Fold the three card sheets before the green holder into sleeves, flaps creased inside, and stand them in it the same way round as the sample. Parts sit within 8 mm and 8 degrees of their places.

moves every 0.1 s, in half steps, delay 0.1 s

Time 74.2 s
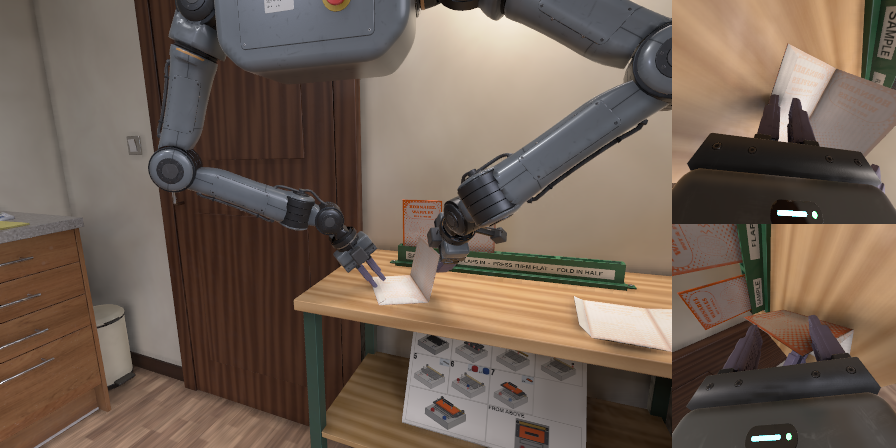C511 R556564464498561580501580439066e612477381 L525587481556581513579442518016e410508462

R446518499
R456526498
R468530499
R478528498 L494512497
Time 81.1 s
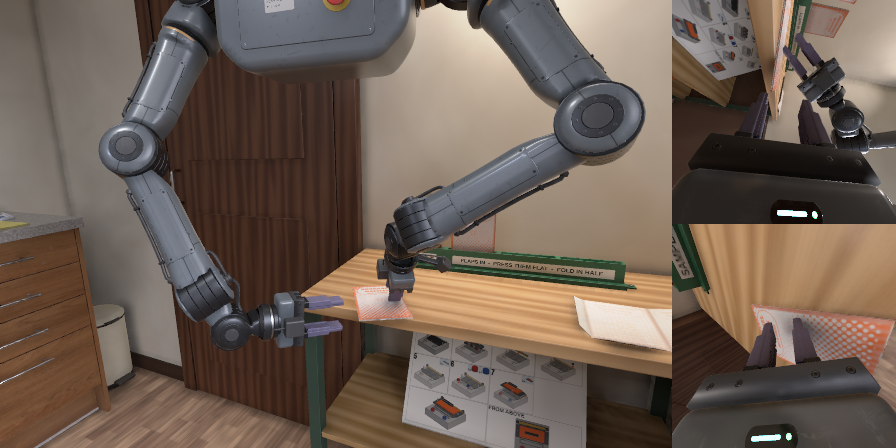C511 R530585458498578563502563422026e588495381 L499584429593506536506400500044e408500425

R481512468 L500528500501498492500
L498512500
R493510487
hold
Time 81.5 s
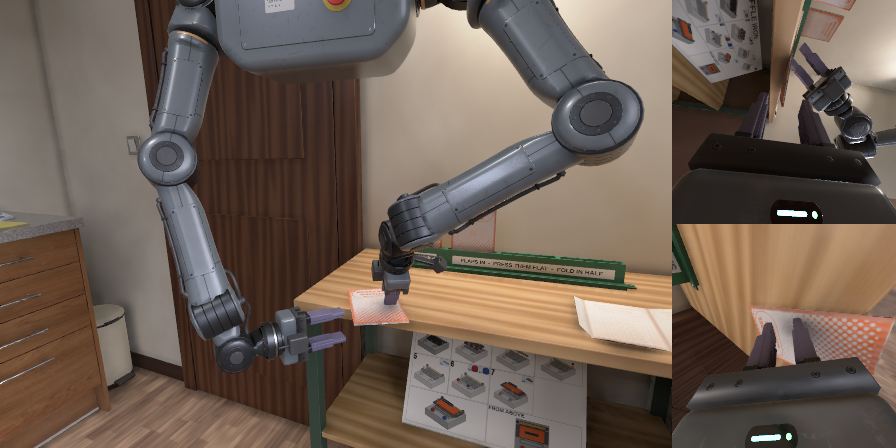C511 R527585454498580560502560420026e586495380 L500589429593500538500400500044e423505425

L496502498500500500500
hold
L502500500
L516498506
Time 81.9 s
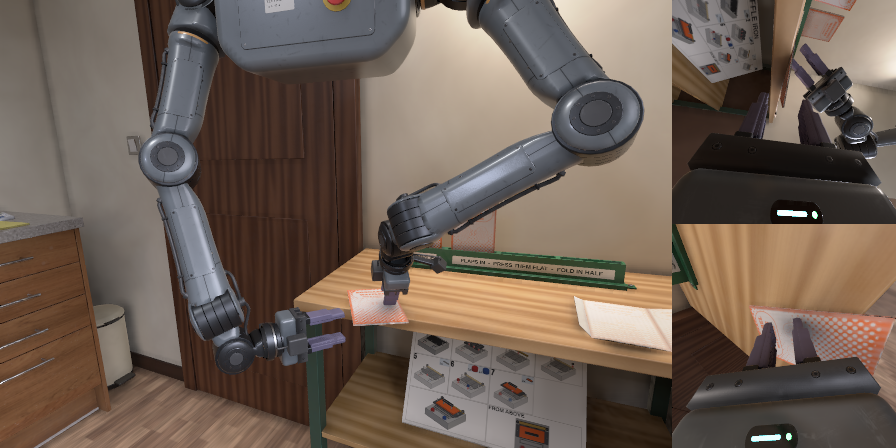C511 R527585454498580560502560420026e586495380 L500589429593500538500400500044e423505425

L531500513500500500480
L548500521
L560498524
L560500522
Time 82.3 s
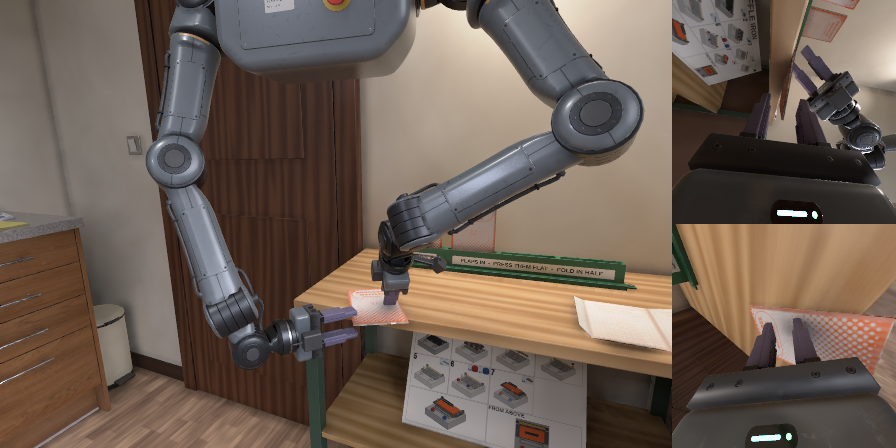C511 R527585454498580560502560420026e586495380 L508589433593500538500400500030e426506426

L551500517
L531500511
R499504490496500500518 L514500505500500500476
R507482487 L504500500
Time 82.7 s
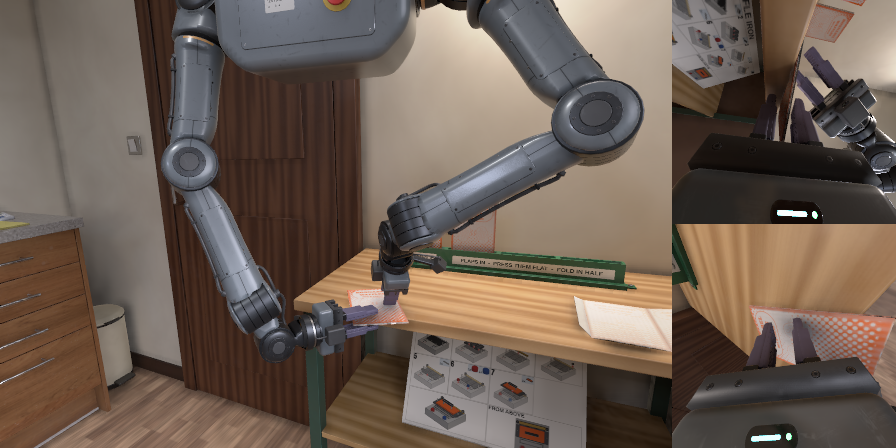C511 R527585454498580560502560420026e586495380 L518589436593500538500400500017e432507428

R520458484498500502500
R530446485497500510500
R535448489494500518500
R533458493491502527500
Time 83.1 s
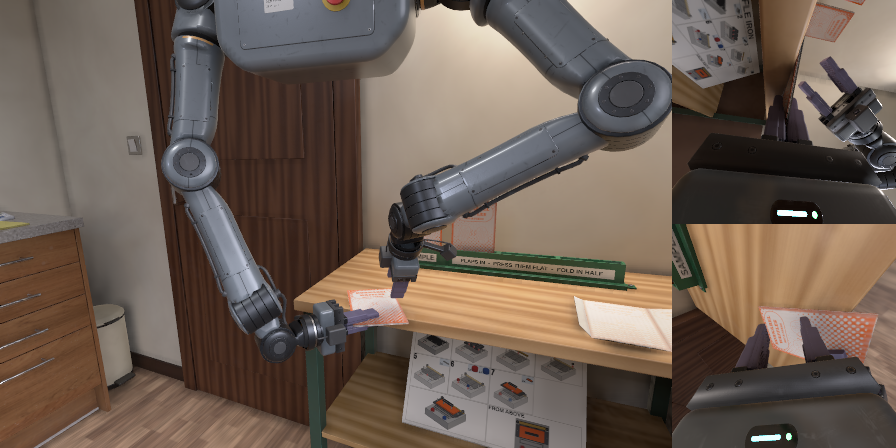C511 R531577451494582557499557418044e593490377 L518589436593500538500400500007e432507429

R527468493491502533500 L500498500
R525472492491502535500 L500484502
R527472493489502535500 L500470500502502502500
R527474495488502537500 L500464498508508503500
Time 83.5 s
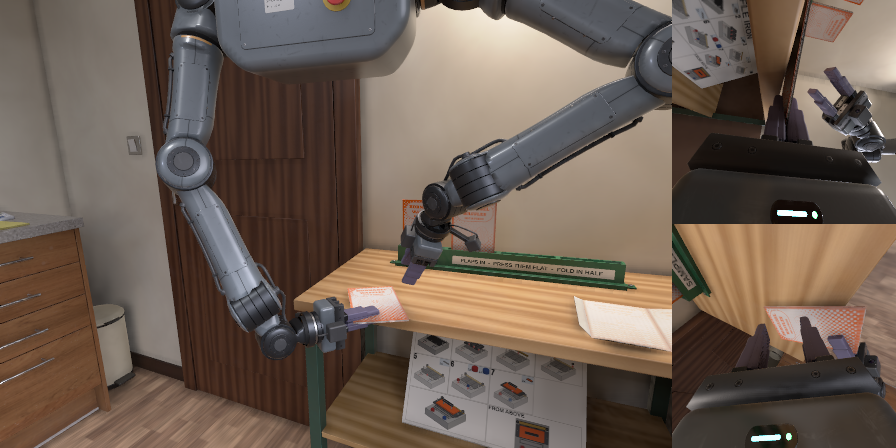C511 R538569449475582551485549414044e612477381 L518587436593500537500400500007e430507428

R529474495488502537500 L500462498514516505500
R528474497489502535500 L502458502517522508500
R526474501489502535500 L502458504521526508500
R526476505488502537500 L505466513523526508500
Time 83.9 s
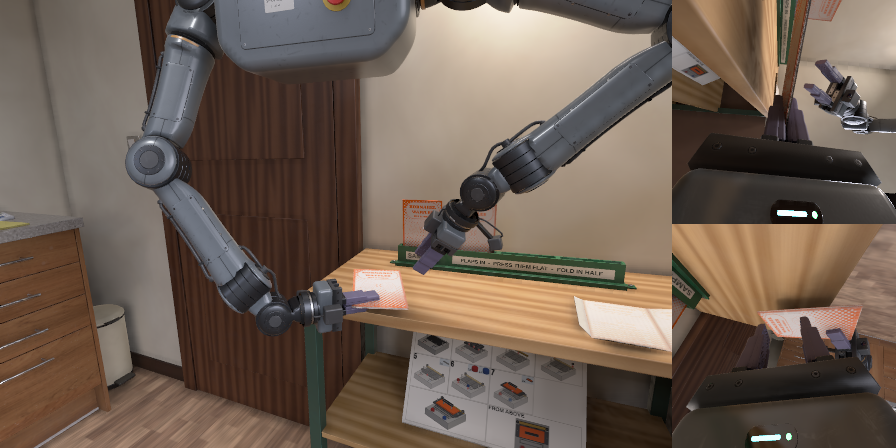C511 R544563448454577545472536411044e627463389 L519578436597502525505401489007e414506433

R529478509488502537500 L508474521523528508500
R527478513489502535500 L508478525523528510500
R525478516489502535500 L505482527523528510500
R523482516489502535500 L507486529523528508500
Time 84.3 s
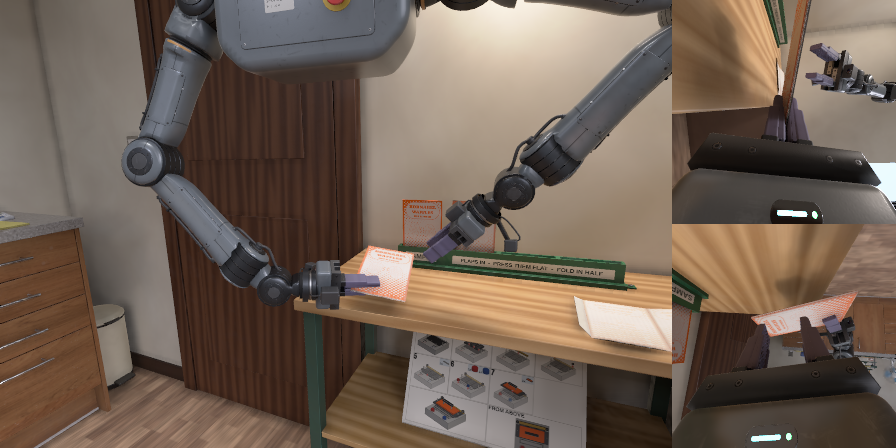C511 R550558450436566539463519409044e633453394 L520572441600507505508405470007e404505450

R524484520489502535500 L509486533521526508500e485492571
R524484524489502535500 L509486535521526510500e487488571
R524484524488502537500 L507486535523528510500e493486574
R523484528488502537500 L508488539523528510500e497486574
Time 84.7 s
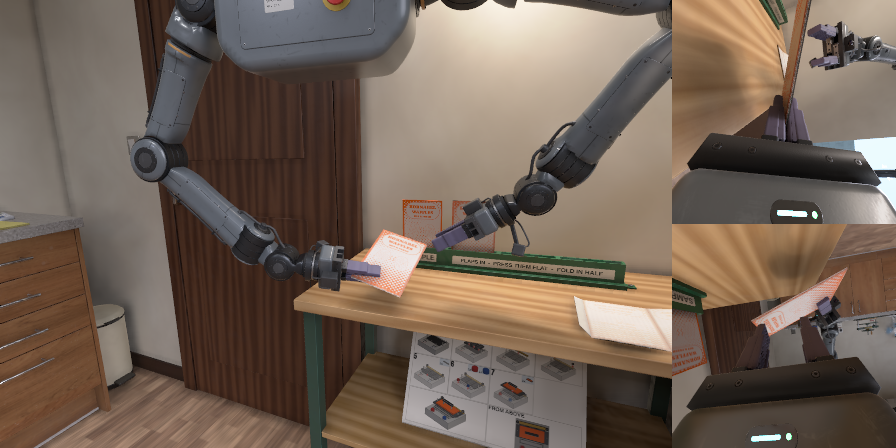C511 R555554455421549535459499409044e634452397 L522569448598515487507412453007e400503466

R523486532491502535500 L508488539523528510500
R523486532491504535500 L506486537523528510500
R523486532489502535500 L506486537521526510500
R525486535489502535500 L506488537521526508500
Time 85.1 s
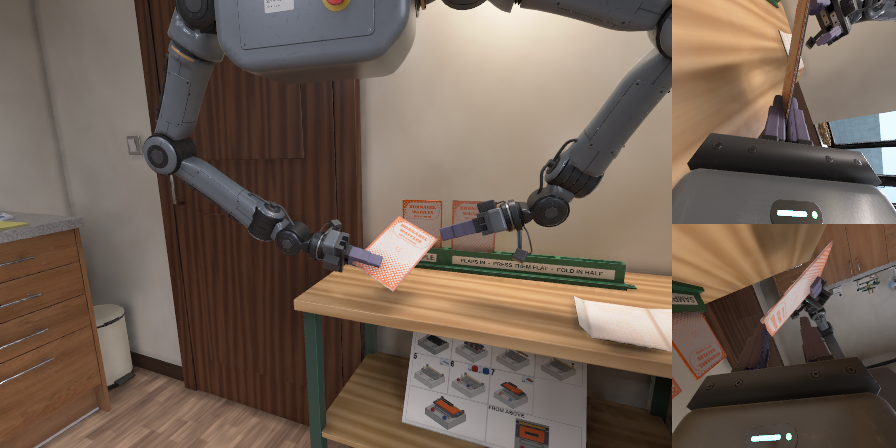C511 R560551462410529534460480411044e632459399 L523566456592526470502422437007e400500482

R527486537489502535500 L506488539523528508500
R523488532489502533500 L506488539523528510500
R521488530491502529500 L506486539523528510500
R518492522494502523500 L506486539523528510500
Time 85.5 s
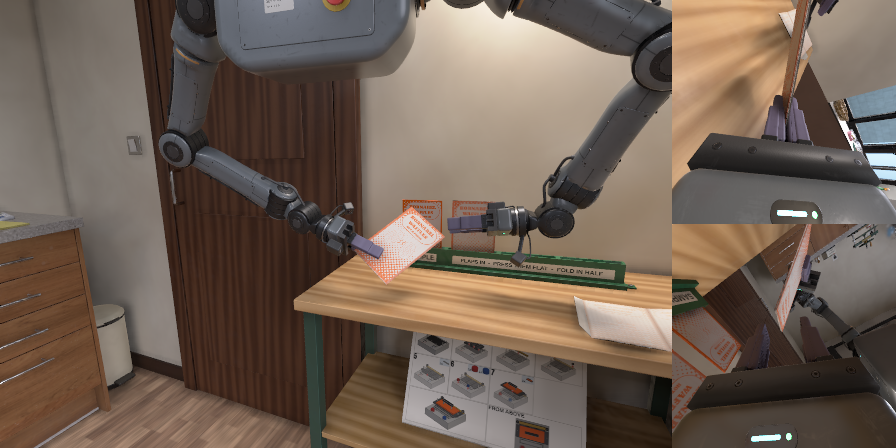C511 R566548469406508534466463414044e629468404 L524563465582539458493434425007e403495496

R513494515494502516500 L506488541521526510500
R505496507497500508500 L504488541521526510500
L504488539523528510500
L504488539523526510500
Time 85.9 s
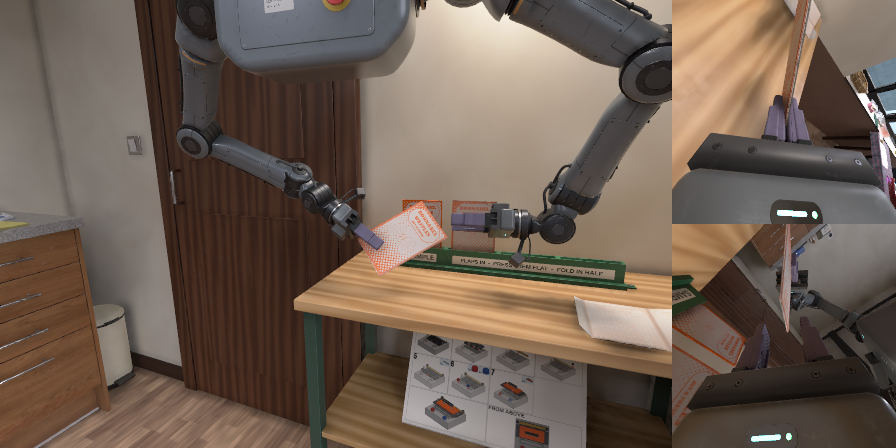C511 R568547472406500534469457415044e628472407 L525560474569553450481447417007e409490509

L505490535519524508500
L503492526513518507500
L502494518510512505500
hold
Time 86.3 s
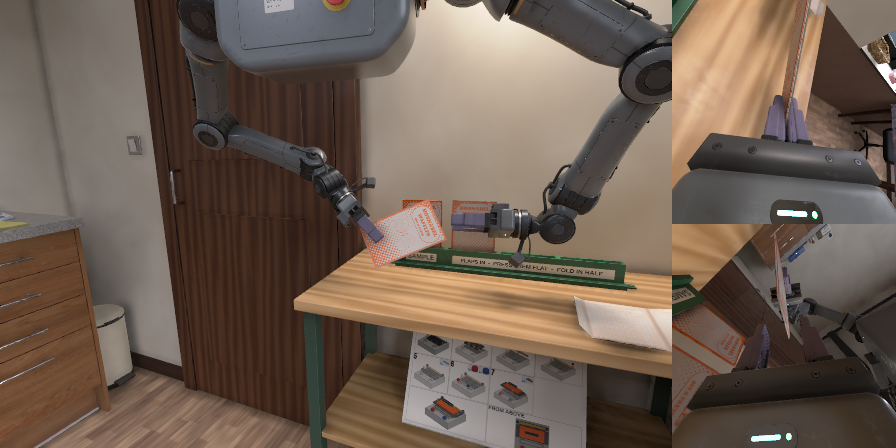C511 R568547472406500534469457415044e628472407 L526558481557563448471457415007e417484518

hold
L500500500
hold
hold
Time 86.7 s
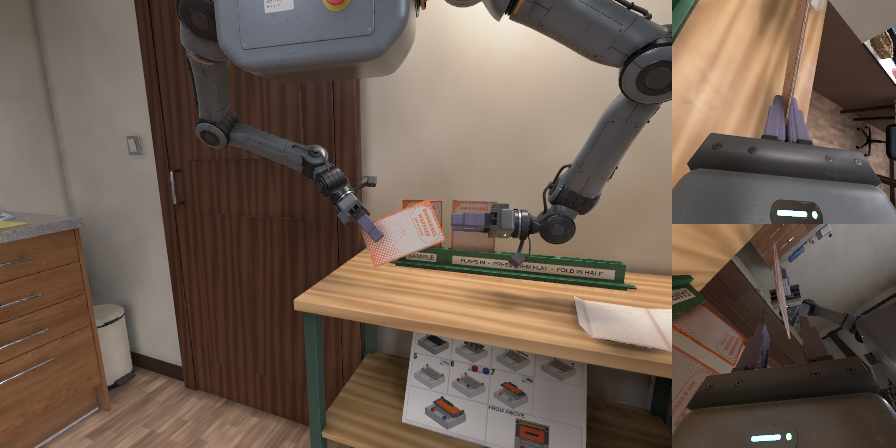C511 R568547472406500534469457415044e628472407 L526558481556564448469458415007e418483519

R498500502
R483502504
R467502511500502500480
R448502517
R438502520498502500500
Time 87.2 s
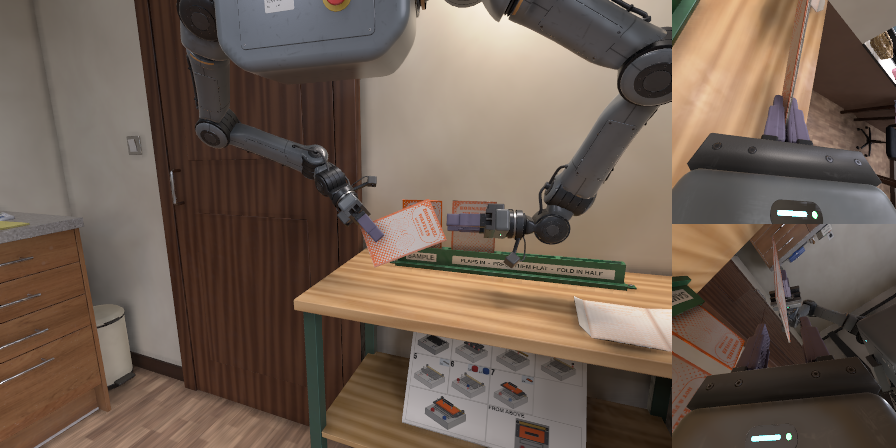C511 R564547473406500534469457415044e627473407 L526558481557564448469458415007e418483519

R438502520
R448500519
R464500515
R481500508
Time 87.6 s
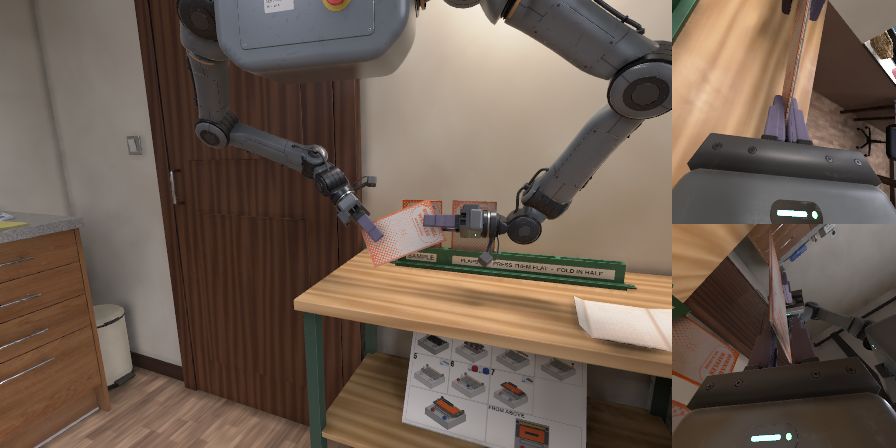C511 R551547477406500535468457416024e623478406 L526558481556564448469458415007e418483519

hold
R500500500
R500500500500500500476
hold
hold
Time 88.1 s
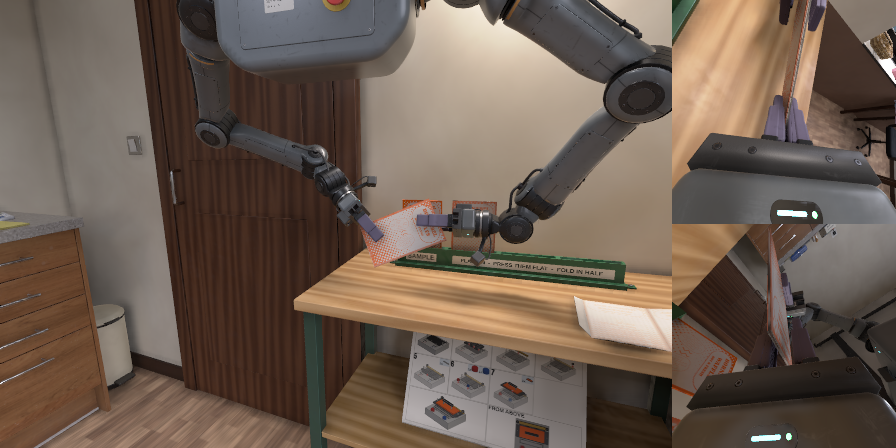C511 R549547479406500535468457416024e622479406 L526558481557564448469458415007e418483519

hold
hold
hold
L500500500502500500537
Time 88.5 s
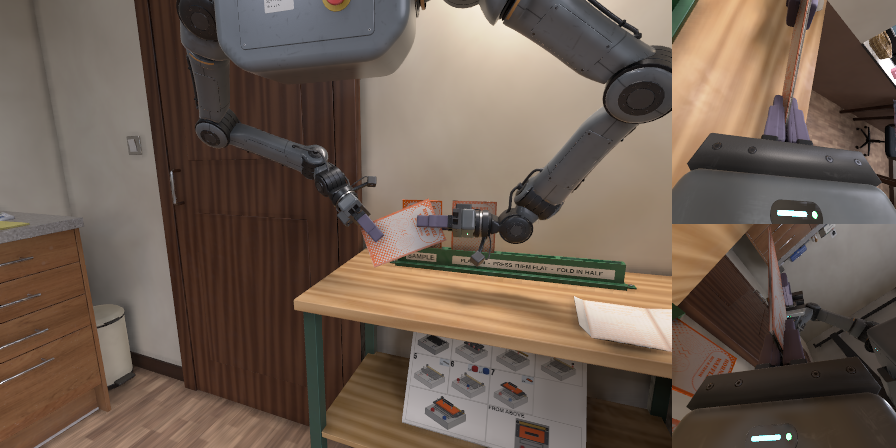C511 R549547479406500535469457415007e622479406 L526558481556564447469457415007e418483519

hold
hold
hold
hold
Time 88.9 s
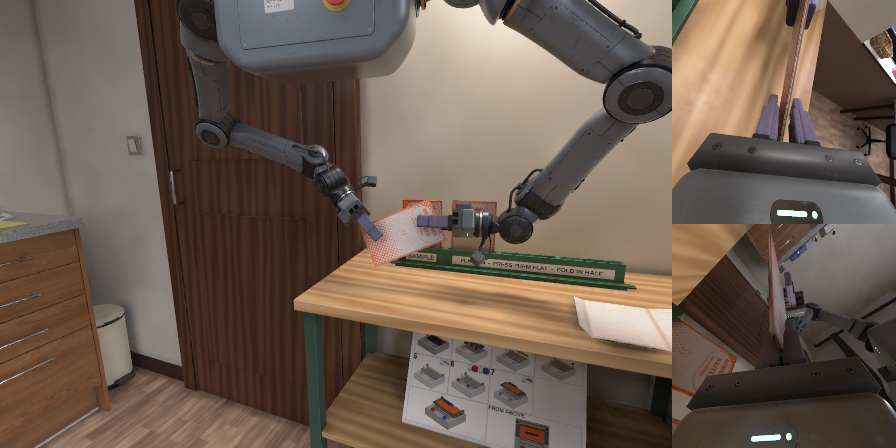C511 R549547479406500535468457416006e622480406 L526558481556564448469458415026e418483520

hold
R502498498 L498498502
R512488497 L487486513
R524478496500500498500 L473470526500498500474
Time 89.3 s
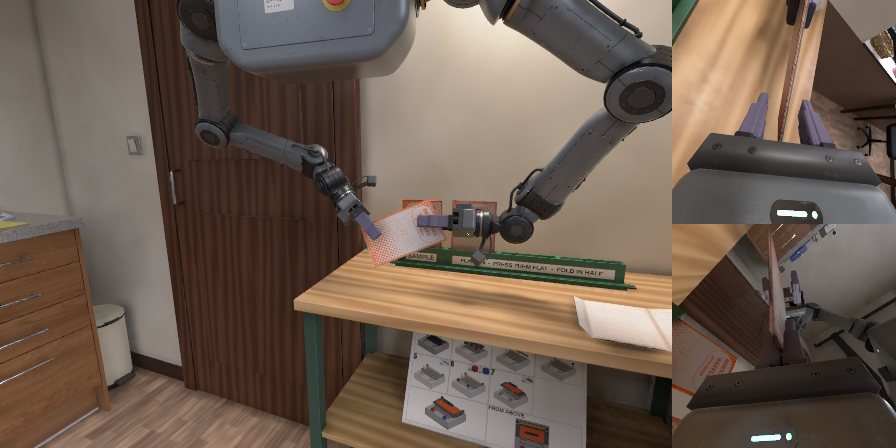C511 R549547478406500535468457416006e622479406 L526558481556564448469458415044e418483520

R538474498499498492500 L458460536
R552474499500498484500e535442493 L450462535498494504500
R558478500498496476500 L463478527491482507500
R562486500497494468500 L477498510487472509500
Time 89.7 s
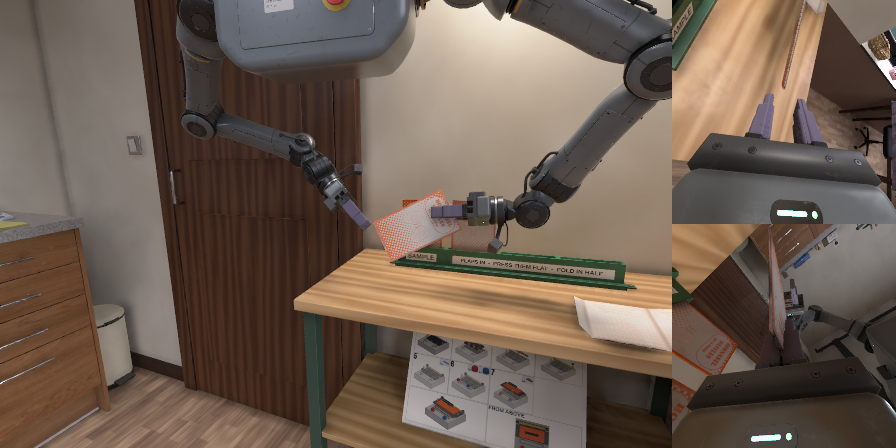C511 R559541478406509534465459416007e628471404 L517550489558565450474456414022e409477521

R562490502497494466500 L482510500487470511500
R562490502497496466500 L484514500487468511500
R562490504499496466500 L484518502487466511500
R564488502500494464500 L482518498487468513500
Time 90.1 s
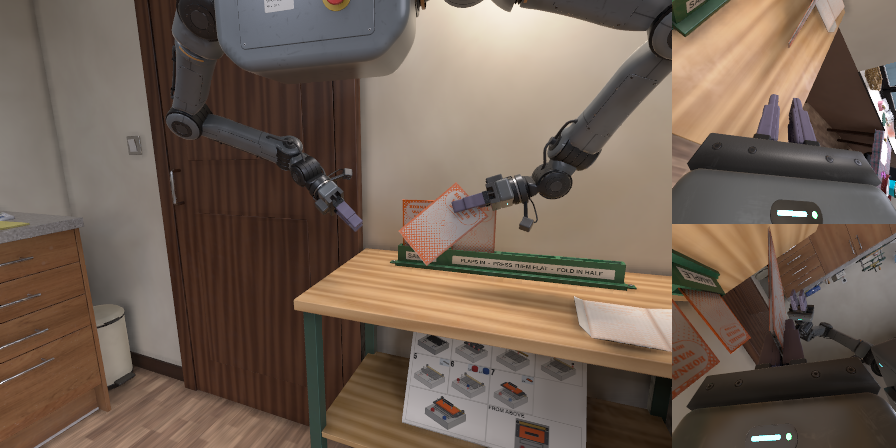C511 R573539478411534530459468415007e635456404 L513552490563565458498446416018e400477516

R564488502498494464500 L482518498489468513500
R564490502497494466500 L482518500489468511500
R564490502497494466500 L480518498487468511500
R566488502497496466500 L480518498487468511500
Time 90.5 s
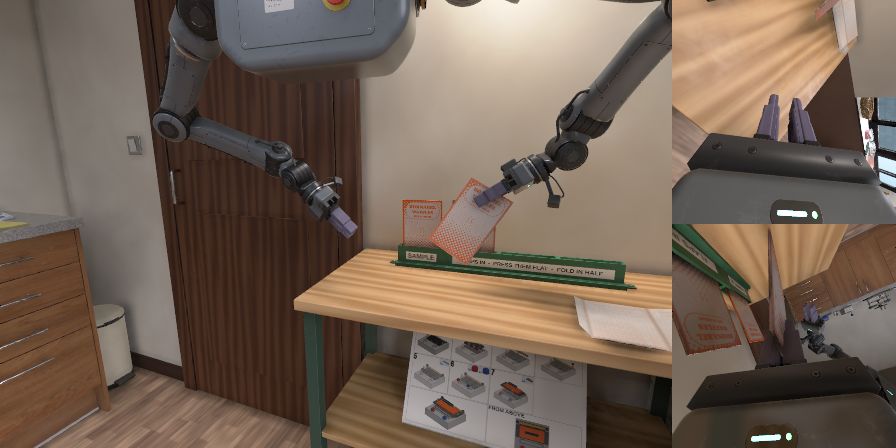C511 R587537479422557526455478413007e638443404 L509556489567567467523440424018e394478510

R566488502498496464500 L482518500487468511500
R566488502498494464500 L482518498487468511500
R566486504497494466500 L480518498487466513500
R564488504497494466500 L480518500489466513500
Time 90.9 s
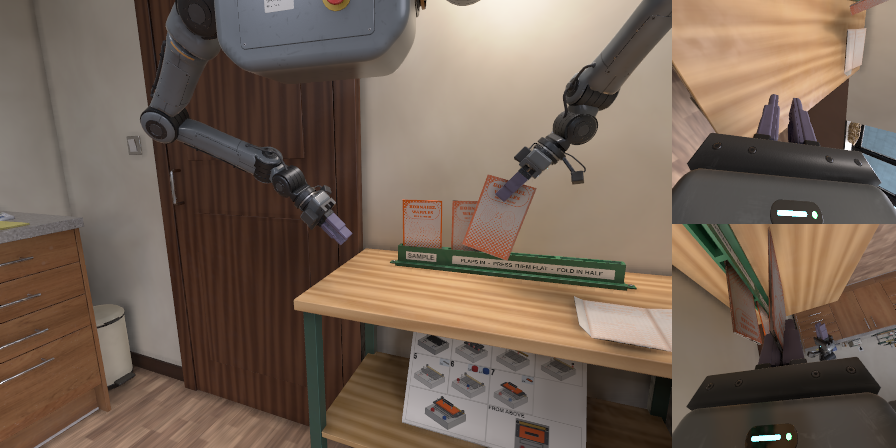C511 R602534480439576522454490412007e639433404 L504560489568570477546435439018e389479505

R560492506497494466500 L480520500489468511500
R557498512497496468500 L480520500487468511500
R555506530498498478500 L480518498487468511500
R552514543499498488500 L480518498489468511500
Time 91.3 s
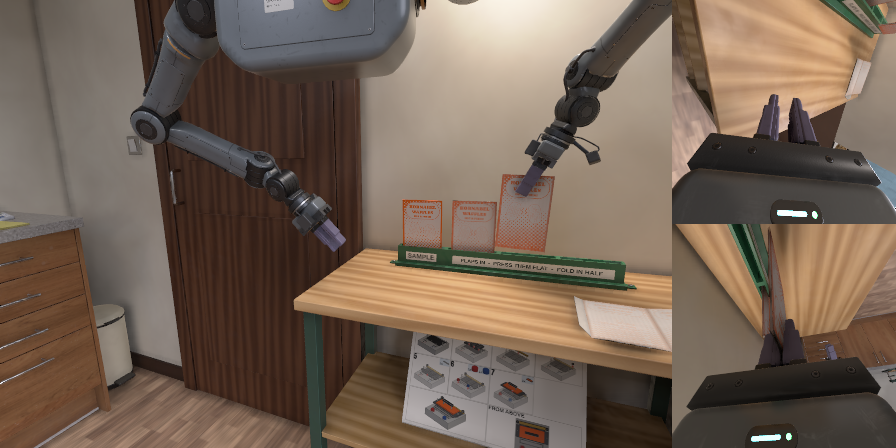C511 R615532482459589519456499410007e640430404 L500564489566574487565435460018e386480500

R534518544 L478518500489468513500
R519518534 L478518500487468513500e493500489
R508510519 L480518498487470511500e495502491
L482518498489472509500
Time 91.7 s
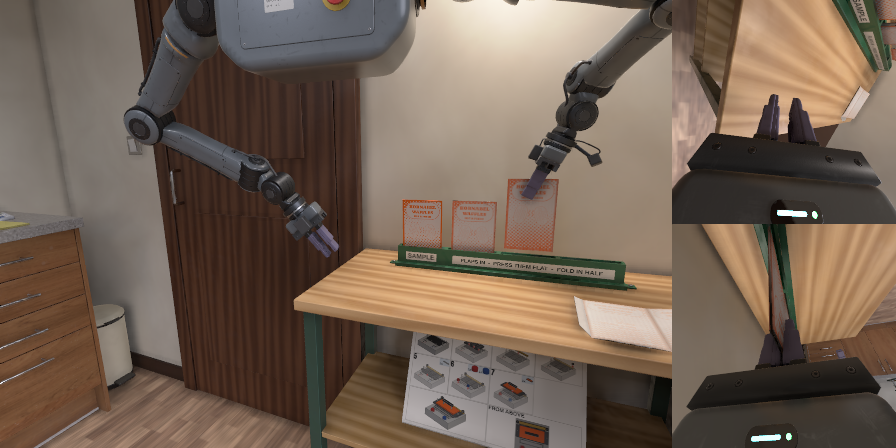C511 R622536490462591519457500410007e639444409 L495568488561579495578439484018e384480496

L486514497491478507500
L490508499495484506500
L496504502
L498502500
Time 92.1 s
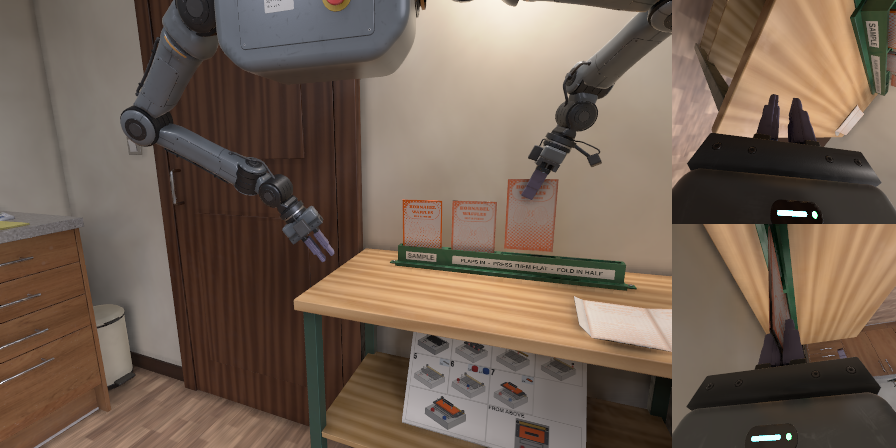C511 R622536491462591519457500410006e639445410 L492571488558582500582442499018e383481494

hold
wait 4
R502500502
hold
hold
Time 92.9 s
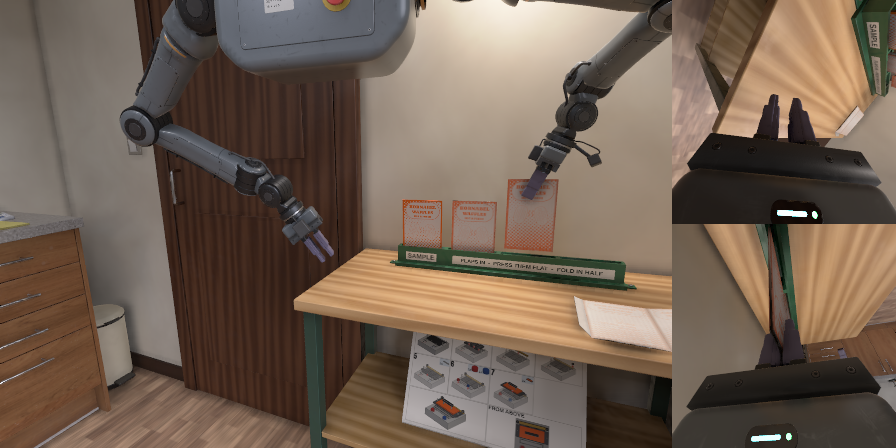C511 R622536491462591519457500410006e639445410 L492571488558582500582442499018e382481494

hold
R500508498
R500518498498502502500
R500522498
R498522500
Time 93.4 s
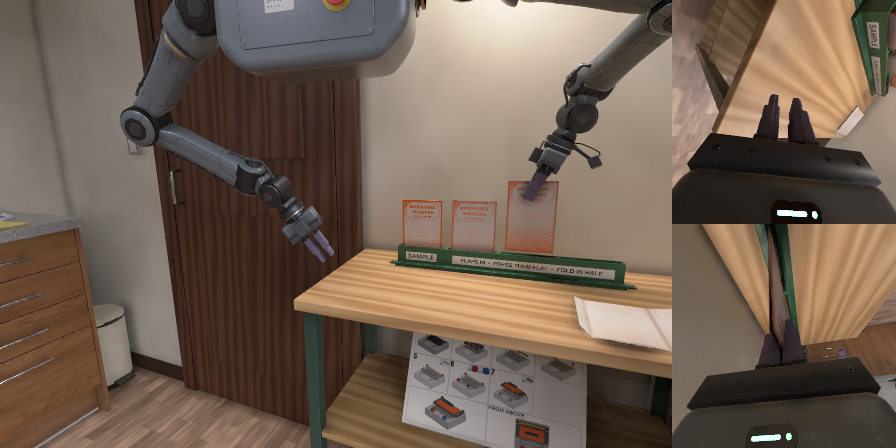C511 R622538490462590518456499410006e639446410 L492571488558582500582442499018e382481494

R500522500
R500522500
R500522500
R500524500
